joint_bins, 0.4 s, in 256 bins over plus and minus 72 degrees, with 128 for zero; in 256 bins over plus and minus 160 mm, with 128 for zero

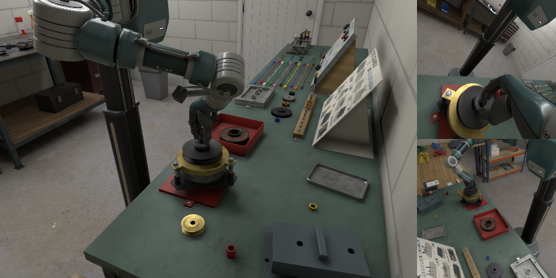R joints 88 62 -106 91 123 -88 -118, 423 -273 161, 0 1 -100, -79 62 0, 24, tips 15 27 124, 24 66 125, 6 67 125, -10 41 66, -22 39 59. Torso joints 826. Base. Camera 713 -849 534, -37 78 -51, 91 42 -2

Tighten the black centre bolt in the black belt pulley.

133 114 122 137 101 105 73 42 128 130 128 128 125 128 128 123 128 128 128 128 128 128 128 125 128 128 128
